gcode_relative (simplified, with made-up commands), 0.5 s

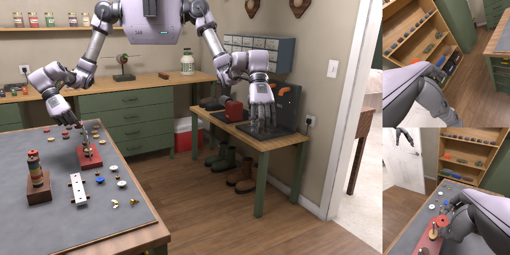R 458 -258 189, -25 35 -90, 86 51 -4, 15, tips 15 25 124, 22 66 125, 5 44 67, -12 41 59, -27 38 54. L 592 425 254, 0 0 -100, -100 0 0, 96, tips 15 12 123, 26 -105 124, 5 -106 125, -16 -106 122, -40 -102 103. Base. Camera 1496 253 584, -93 -4 -36, -5 100 0

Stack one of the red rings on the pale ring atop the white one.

T1 G91 G1 X-11.9 Y19.4 Z-7.8 A0.0 B0.0 C0.0 S0.1
